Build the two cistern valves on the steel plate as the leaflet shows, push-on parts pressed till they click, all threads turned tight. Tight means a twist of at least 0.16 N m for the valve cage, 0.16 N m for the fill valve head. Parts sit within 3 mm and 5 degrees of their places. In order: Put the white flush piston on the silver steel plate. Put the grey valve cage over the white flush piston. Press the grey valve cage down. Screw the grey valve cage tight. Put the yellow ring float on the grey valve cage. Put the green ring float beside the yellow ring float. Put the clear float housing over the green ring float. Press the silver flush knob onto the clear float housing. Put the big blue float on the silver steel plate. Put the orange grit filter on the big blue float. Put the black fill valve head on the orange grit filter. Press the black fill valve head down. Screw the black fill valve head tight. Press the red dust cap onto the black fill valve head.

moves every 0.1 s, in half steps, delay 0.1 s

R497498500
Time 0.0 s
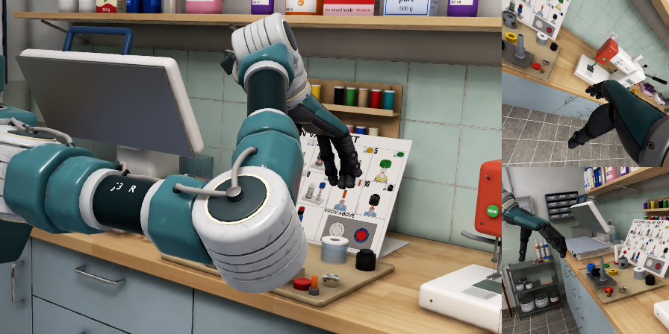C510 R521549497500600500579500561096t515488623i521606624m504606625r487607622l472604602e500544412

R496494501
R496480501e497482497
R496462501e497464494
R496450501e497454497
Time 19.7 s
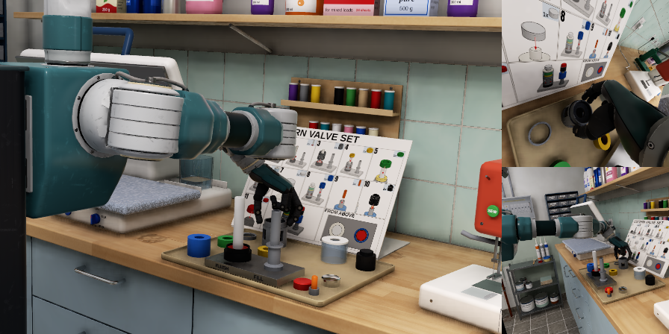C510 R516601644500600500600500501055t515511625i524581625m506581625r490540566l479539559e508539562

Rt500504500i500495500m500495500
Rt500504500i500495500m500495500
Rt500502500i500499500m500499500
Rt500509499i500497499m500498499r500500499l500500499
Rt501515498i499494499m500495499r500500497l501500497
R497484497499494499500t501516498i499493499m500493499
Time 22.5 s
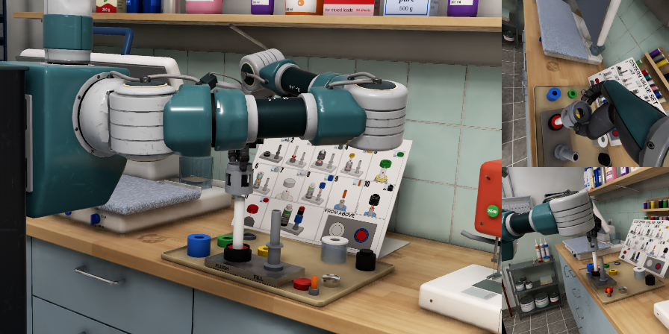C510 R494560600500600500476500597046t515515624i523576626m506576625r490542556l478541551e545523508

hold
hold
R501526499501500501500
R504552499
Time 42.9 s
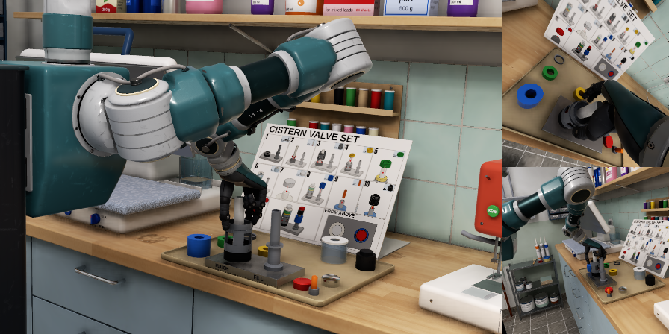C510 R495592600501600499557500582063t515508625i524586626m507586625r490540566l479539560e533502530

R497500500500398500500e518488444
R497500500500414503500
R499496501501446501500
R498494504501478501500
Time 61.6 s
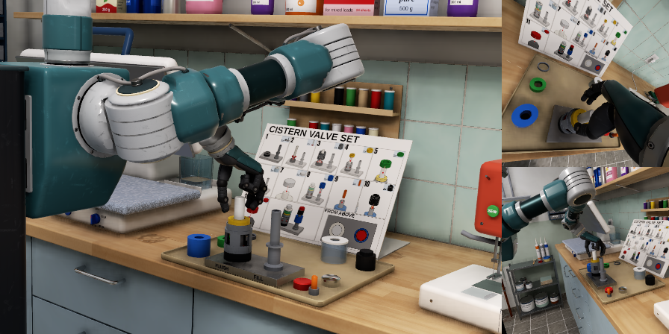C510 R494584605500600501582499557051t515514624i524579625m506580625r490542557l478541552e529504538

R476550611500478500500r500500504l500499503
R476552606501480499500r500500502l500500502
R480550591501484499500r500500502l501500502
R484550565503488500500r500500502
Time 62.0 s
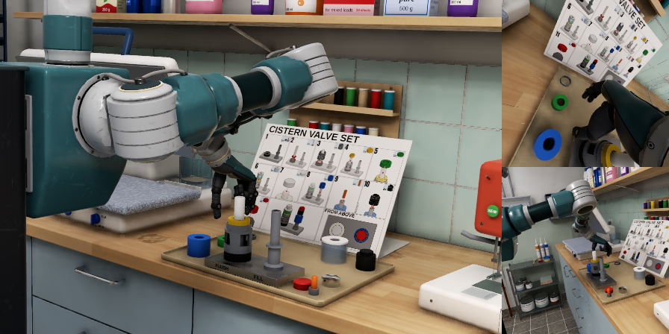C510 R490594628500600499573501568064t515507624i524586625m506586625r490541562l478539556e520513551

R491550539503492500500r500500502l501500502
R495532515r500500502l500500502
R496512504
Rr500499501
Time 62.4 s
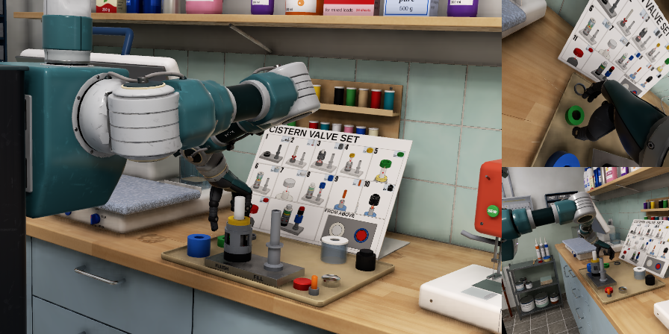C510 R488604638500600500569500572064t515507624i524586625m506586625r490541565l479539559e515521558

Rr500499501
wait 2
R499498499
R500498497
hold
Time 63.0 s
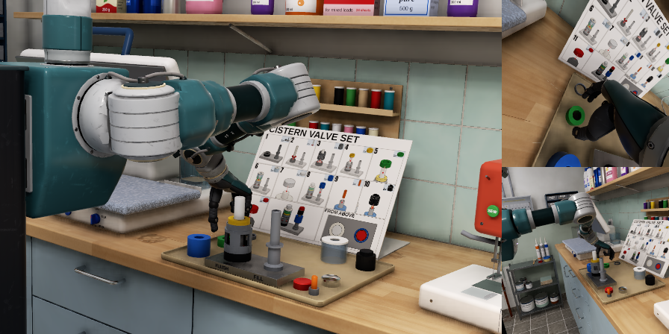C510 R488604638500600500569500572064t515507624i524586625m506586625r490540566l479539560e515521558

hold
hold
R497518500t500501500i499499500
R496536498t501505500i499497500m500498500r500500499l500500499
R496542498t500502500i500498500r499500500l501500500
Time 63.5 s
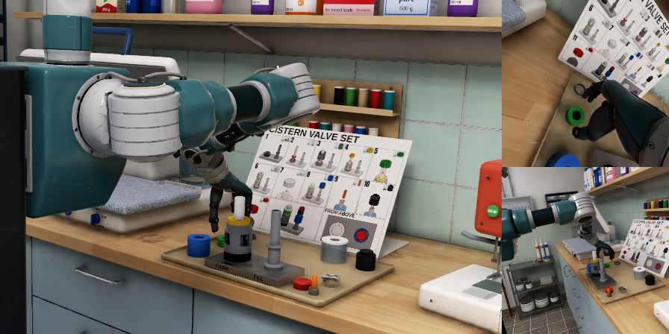C510 R488605638500600500569500572064t515507624i524586625m506586625r490540566l479539560e515522558

R497532500t500503500r499500500
R497518500t500507500i500496500m500496500r500500499l500500499
Rt500502500i500499500m500499500r501500500l500501500
Rt500499500l500500501
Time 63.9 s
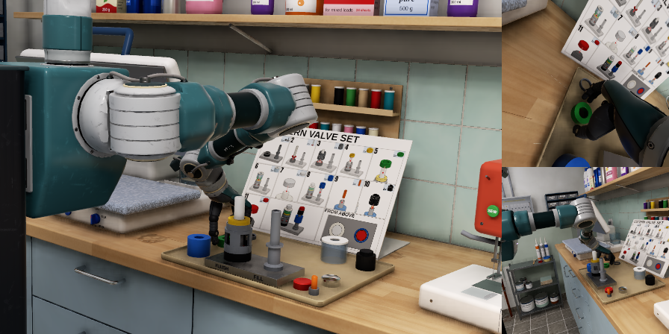C510 R488612638500600500569500572056t515512624i524583625m506583625r490540566l479539559e514526559

Rr500500501l500500501
Rt500502500i500497500m500497500
Rt500505500i500495500m500495500
Ri500495500m500495500
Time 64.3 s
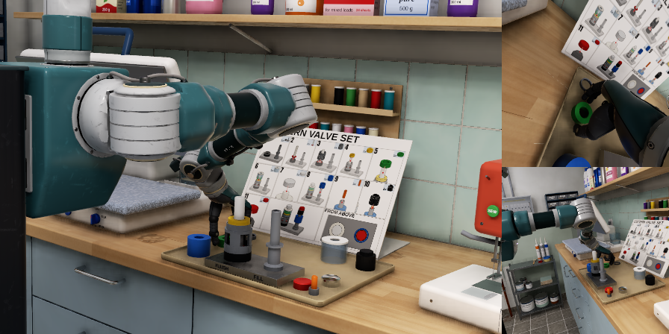C510 R488612638500600500569500572053t515513624i524581625m506581625r490540566l478539560e514526559

Rt500504500i500495500m500495500
Rt500504500i500495500m500495500
Rt500504500i500495500m500495500
Rt500499500i500495500m500501500
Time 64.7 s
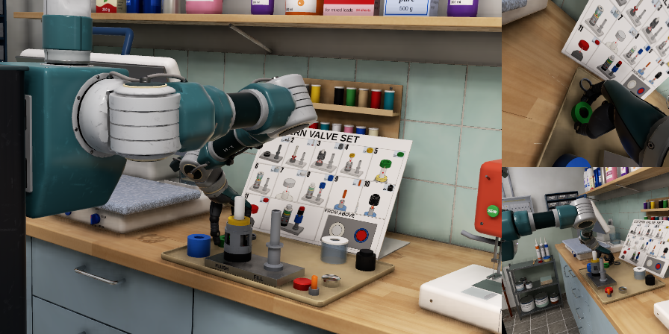C510 R488612638500600500569500572042t515517625i524574626m506575625r490540566l478539560e514526559

Rt500502500i500499500m500499500
Rt500508499i500498499m500497499r500500499l501500498
Rt501514498i499496499m500494499r500500497l501500497
R499494499t501514498i499494499
R499470499500498500500t501514497i499493499m500492498r500500497l501500497
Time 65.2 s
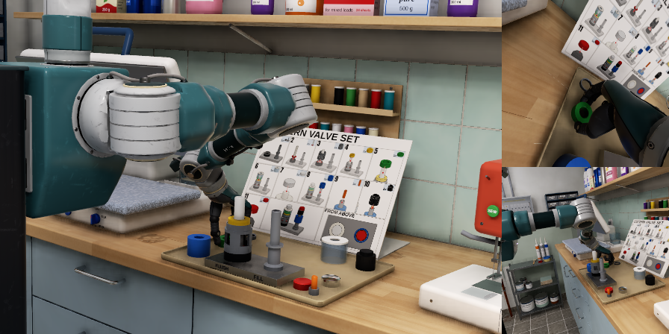C510 R488612638500600500569500572040t515519624i524574625m506575625r490540564l479539558e514526559

R497440497r500500497
R499410493t501513498r500500497l500500498
R500392483500498500500r500500497l500500498
R505390456500496500500
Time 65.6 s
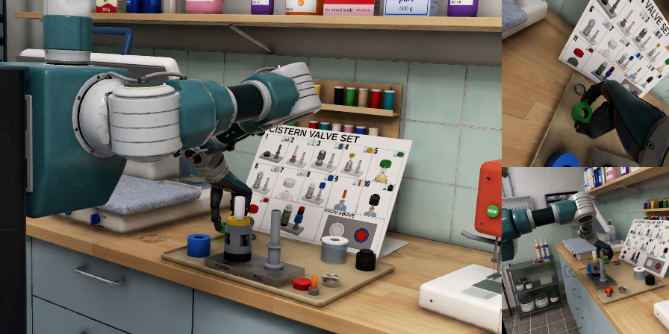C510 R488601638500600501568500573040t515519624i524573625m506575625r490540561l479539555e516519556

R510400427r500501497l500501498
R516416401500496500500e547432422
R518430389e550444411
R520440387497498500500r500501499l500501498e547456405
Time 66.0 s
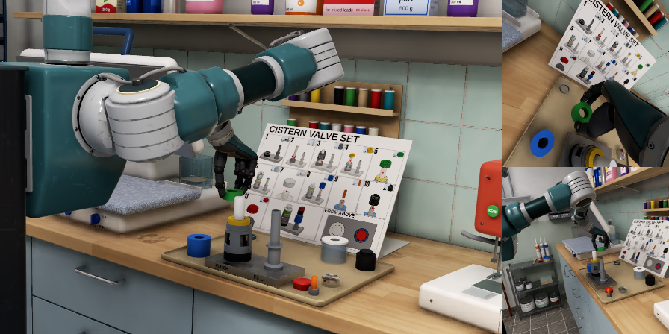C510 R491577621500600502566499575040t515519624i524573625m506574625r490540558l479540553e527501538

R518450397497498500500e540468409
R512478422497498500500e530486433
R505506451r499501499l500501500e521504461
R501514477e510504482
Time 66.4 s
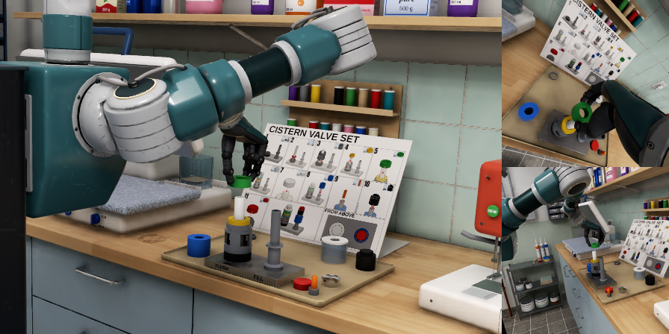C510 R495569601500600501565499576040t515519624i524573625m506574625r490541557l478541551e534497524

R499506493
hold
hold
R494506500
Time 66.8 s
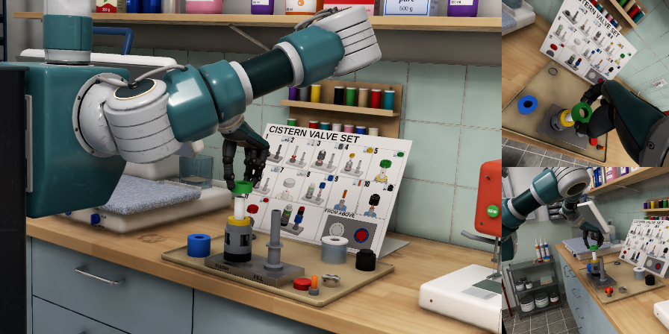C510 R495571600500600500565500576040t515519624i524573625m506574625r490542556l478542551e534497523

R493512501
R493514501
R494512500
R496514498
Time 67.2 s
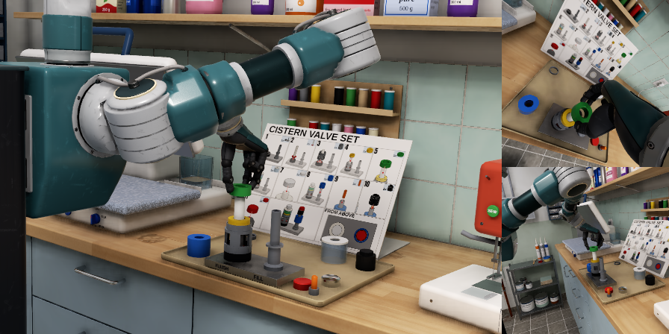C510 R495573600500600500565500576040t515519624i524573625m506574625r490542556l478542551e534498524

R497518500
R497526500
R497534500
R497536500
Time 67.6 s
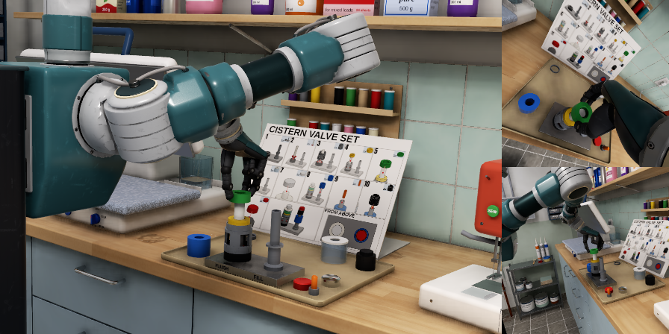C510 R495577600500600500565500576040t515519624i524573625m506574625r490542556l478542551e534500526

R497534500
R496528498
R497520500
R497510500
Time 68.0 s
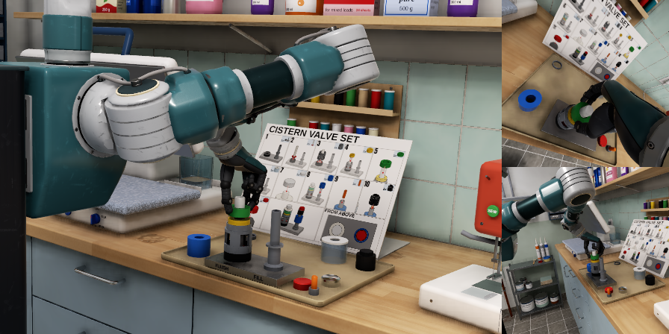C510 R494585600500600500565500576040t515519624i524573625m506574625r490542556l478542551e535505528

hold
hold
Rt500507499i500497499m500497499
R499498499t500499500i500499500m500499500
R499496499i500501500m500501500
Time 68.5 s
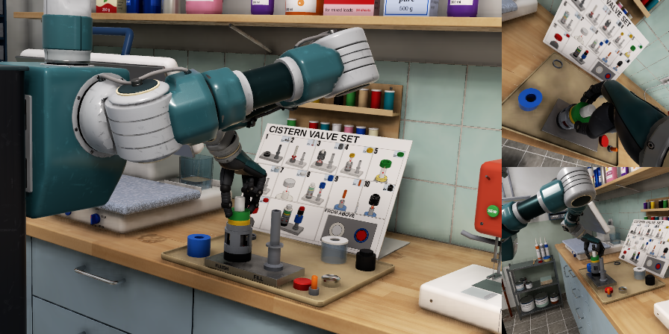C510 R495585600500600500565500576041t515517625i524573625m506575625r490542556l478542551e535505528

R497490500t500499500i500502500m500502500
R496468498t500499500i500503500m500503500
R497442500500498500500t500498500i500503500m500503500
R507418502500496500500t500493500i500508500m500508500r500500503l501498502
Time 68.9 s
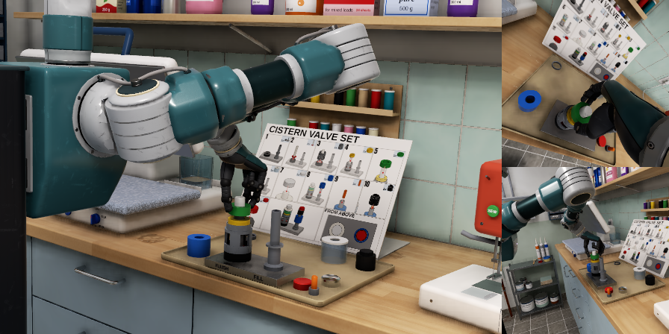C510 R495581600500600500565500576045t515516625i524576625m506577625r490542556l478542551e535504527

R524414508500496500500t500488500i500513500m500512500r500499504l500499503
R560460520500496500500t500487500i500514500m500512500r501497504l501498505e511486459
R591518532500496500500m500508500r500499505l500499504e521522469
R607554536500494500500r500500504
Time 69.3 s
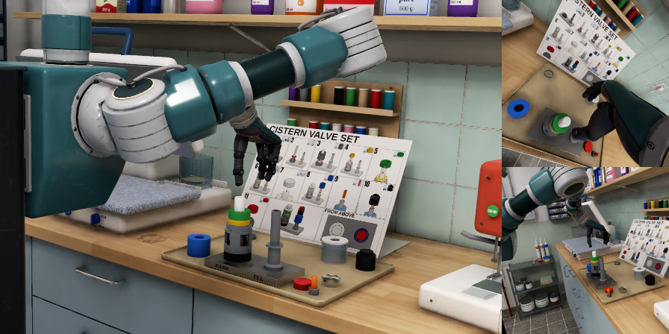C510 R504569603500600500563500578072t515503625i524590625m507590625r490540561l478540555e536497519

R607564536500494500500r500501503l500500502
R604566533501494499500r500500502
R600566532r500500502l501500502
R597564532501496499500
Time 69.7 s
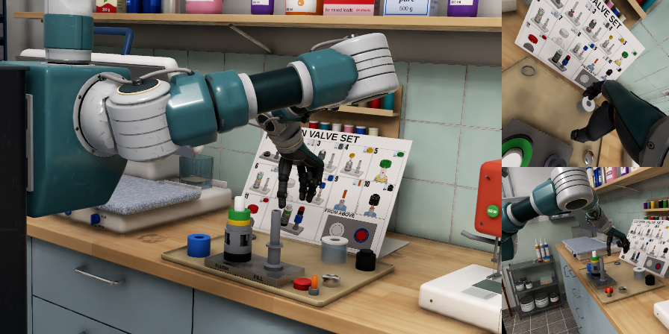C510 R527583611499600500559500581076t515501625i524592625m507592625r490540565l478540558e540507516

R590560530500496497500
R574550526
R555536520501498499500
R528520509
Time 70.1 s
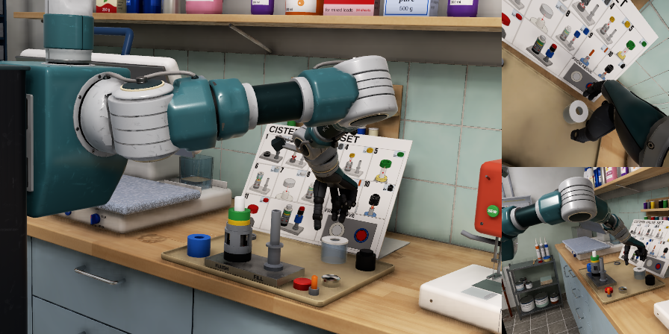C510 R545594617500600500557500582076t515501625i524592625m507592625r490540566l479540559e541516518

hold
hold
hold
hold
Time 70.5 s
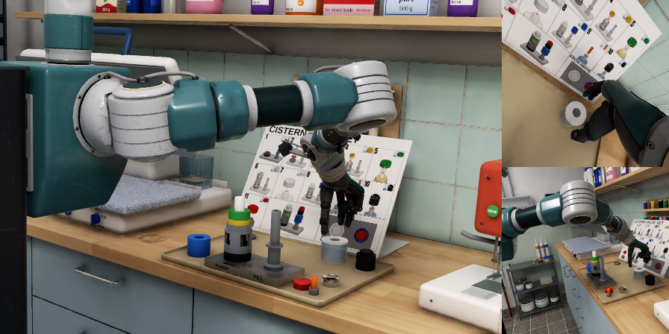C510 R548596618500600500557500582076t515501625i524592625m507592625r490540566l479540559e541518519

hold
hold
R496498501
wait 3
R497520503t500504500i500497500m500497500e497508511
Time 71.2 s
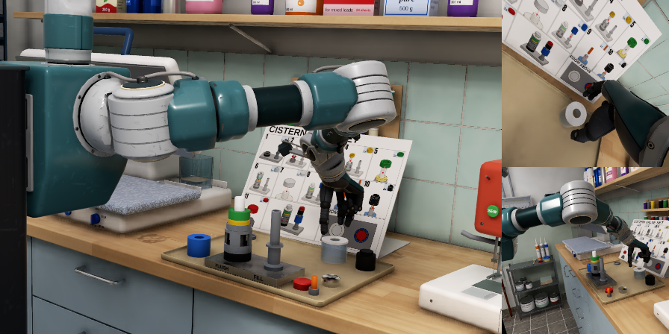C510 R548596618500600500557500582076t515501625i524592625m507592625r490540566l479540559e541518519

R497542506m500498500e495518518
R498546504t500501500
R499536501t500501500i500499500m500499500
R499520499t500506500i499496500m500496500r500500499l500500499
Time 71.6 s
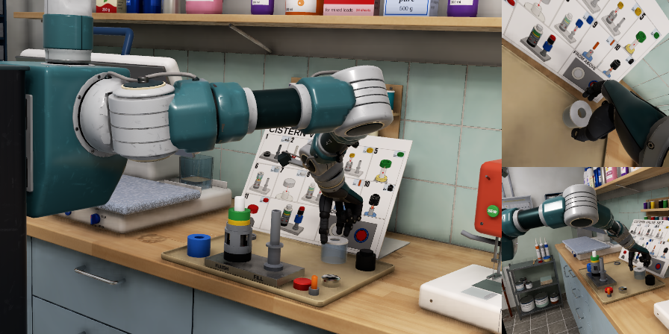C510 R548603619500600500557500582071t515504625i524590625m507590625r490540566l479540559e541521522

Rt500501500i500499500m500499500r500500501l500499500
hold
Rm500501500r500500501l500500501
Rt500502500i500497500m500497500
Rt500504500i500495500m500495500
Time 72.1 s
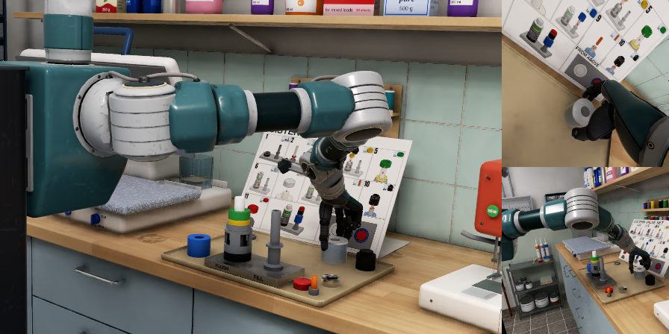C510 R548606619500600500557500582068t515505625i524588625m506589625r490540566l479539559e541522522

Ri500495500m500495500
Rt500504500i500495500m500495500
Rt500503500i500495500m500495500
Rt500504500i500495500m500495500
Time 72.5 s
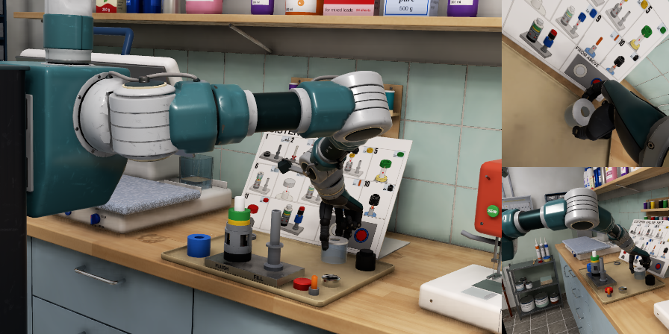C510 R548606619500600500557500582059t515509625i524582625m506583625r490540567l478539560e541522522

Rt500499500i500495500m500495500
Ri500499500m500499500
Rt500509499i499497500m500497499r500500498l500500499
Rt501518498i499495499m500494498r500500497l501500497
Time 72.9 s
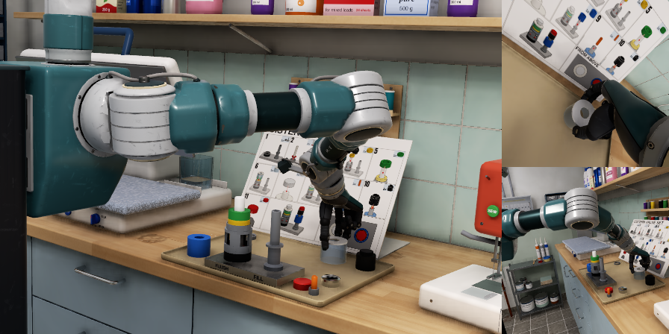C510 R548606619500600501557500582055t515508625i524578625m506579626r490540567l478539560e541522522

R497494500t501522497i499491499m500491498r500500497
R497470500r500500497l501501497
R493440498t501521497i499488498m500488497r500500497
R483412494500502500500r500500497l500500498
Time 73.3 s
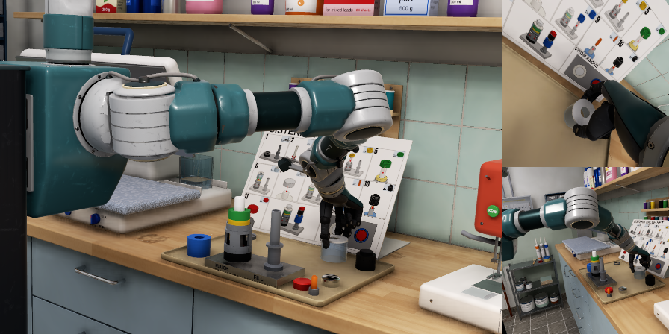C510 R548602619500600501557500582052t515512624i524578625m507580625r490540562l479540556e541519521

R469398488r500500497l500500498
R440406477500502500500
R409422468t501522497m499489498r500501497l500501498e495450480
R390434464500502500500e490450487
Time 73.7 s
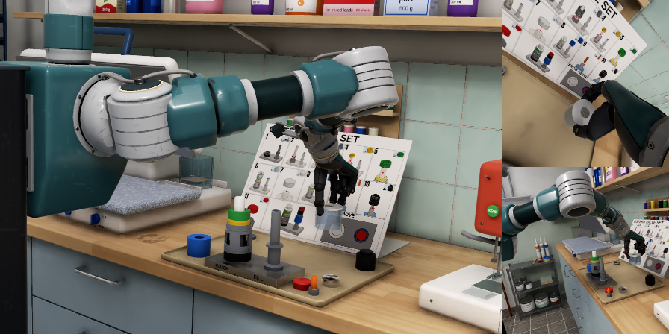C510 R541584616500600501558499581051t515512624i524577625m507579625r490540560l479540554e541511517

R385440461499504501500
R382444461i499490499r499501498l500501498
R385446461497502500500
R389448462
